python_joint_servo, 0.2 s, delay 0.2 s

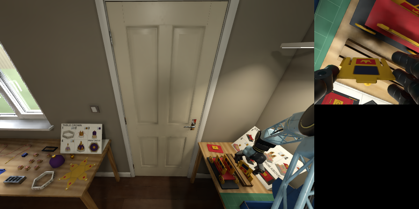R joints 32 37 7 103 -4 40 -63, 659 -295 175, 2 2 -100, 77 64 3, 85, tips 0 -56 176, 30 48 178, 0 52 178, -30 48 178. Torso joints 543. Base. Camera 28 227 941, 85 23 -47, 26 -97 0
arm.servo_j([0.563, 0.645, 0.125, 1.798, -0.074, 0.692, -1.105])
arm.gripper.move(0.085)
arm.move_thumb(0.000, -0.056, 0.176)
arm.move_index(0.030, 0.048, 0.178)
arm.move_middle(0.000, 0.052, 0.178)
arm.move_ring(-0.030, 0.048, 0.178)
torso.move(0.543)
base.move(0.000, 0.000, 0.000)

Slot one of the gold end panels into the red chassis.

arm.servo_j([0.609, 0.590, 0.213, 1.816, -0.133, 0.744, -1.338])
arm.gripper.move(0.069)
arm.move_thumb(0.000, -0.054, 0.176)
arm.move_middle(0.000, 0.048, 0.178)
arm.move_ring(-0.030, 0.049, 0.178)
